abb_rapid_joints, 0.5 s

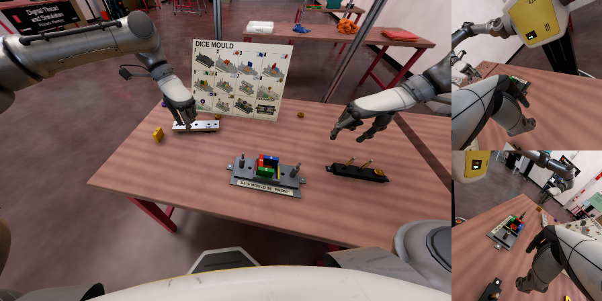R joints 63 117 -57 129 142 -58 -54, 407 -399 152, 0 1 -100, 30 95 0, 37, tips 13 14 134, 16 87 135, 7 47 80, -11 43 71. L joints 89 54 -69 101 136 -81 -71, 539 92 133, -2 0 -100, 72 69 -1, 14, tips 15 -29 134, 17 -72 136, 7 -47 80, -11 -44 71. Torso joints 633. Base. Camera 131 -10 467, 64 -7 -77, -10 -99 0
T_ROB_R: MoveAbsJ [62.8,117.3,-57.5,128.6,141.6,-57.8,-53.7], vmax, fine, tool0;
T_ROB_R: g_MoveTo 37.0;
T_ROB_R: Set_thumb [12.6,13.7,133.7];
T_ROB_R: Set_index [16.3,87.1,135.2];
T_ROB_R: Set_middle [6.7,46.6,80.2];
T_ROB_R: Set_ring [-10.7,43.2,71.5];
T_ROB_L: MoveAbsJ [88.9,53.7,-69.4,101.0,135.9,-81.5,-71.4], vmax, fine, tool0;
T_ROB_L: g_MoveTo 14.0;
T_ROB_L: Set_thumb [15.1,-29.4,133.9];
T_ROB_L: Set_index [16.6,-72.4,135.7];
T_ROB_L: Set_middle [7.0,-46.8,80.0];
T_ROB_L: Set_ring [-10.6,-43.5,71.1];
Set_torso [632.7];
Set_base [0.0,0.0,0.0];

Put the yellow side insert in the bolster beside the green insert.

T_ROB_R: MoveAbsJ [62.9,117.3,-57.4,128.5,141.6,-58.0,-53.6], vmax, fine, tool0;
T_ROB_R: g_MoveTo 37.1;
T_ROB_R: Set_thumb [12.4,13.9,133.7];
T_ROB_R: Set_index [16.3,86.9,135.2];
T_ROB_R: Set_middle [6.7,46.6,79.5];
T_ROB_R: Set_ring [-10.7,43.2,71.1];
T_ROB_L: MoveAbsJ [85.5,63.5,-71.2,94.4,133.3,-77.6,-67.9], vmax, fine, tool0;
T_ROB_L: Set_thumb [15.4,-29.2,133.9];
T_ROB_L: Set_index [16.5,-72.2,135.7];
T_ROB_L: Set_middle [6.8,-47.0,79.4];
T_ROB_L: Set_ring [-10.6,-43.6,71.0];
Set_torso [631.7];
Set_base [0.0,0.1,0.0];
